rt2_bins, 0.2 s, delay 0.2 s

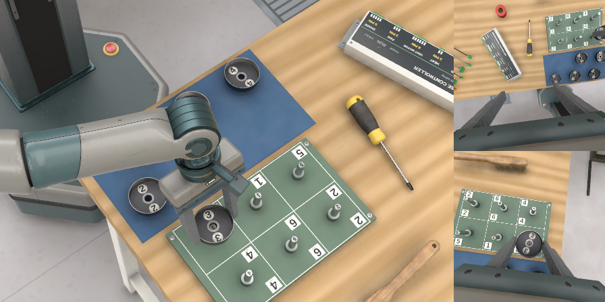R 713 -55 82, 26 0 -97, 0 -100 0, 69. L 541 354 320, 0 0 -100, 0 -100 0, 128. Camera 1002 -338 1242, -30 30 -91, 61 79 6

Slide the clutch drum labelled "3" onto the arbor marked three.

0 128 128 123 128 128 128 137 128 128 128 128 128 128 0
